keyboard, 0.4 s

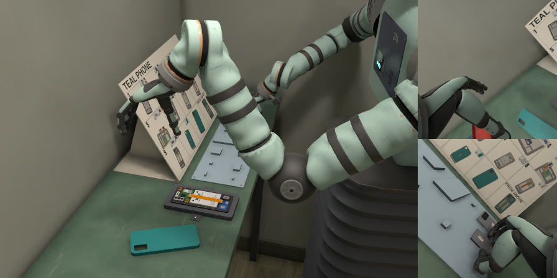R 136 691 1276, 1 100 0, -96 1 27, 17, tips 14 18 90, 14 60 92, 5 37 62. L -105 411 730, 0 100 0, 99 0 -11, 81, tips 13 10 103, 18 -89 104, 3 -90 105. Base. Camera 695, 1 51 86, 100 -1 0

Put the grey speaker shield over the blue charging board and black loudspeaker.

R> x8 thumb 1 5 0 index 1 -8 0
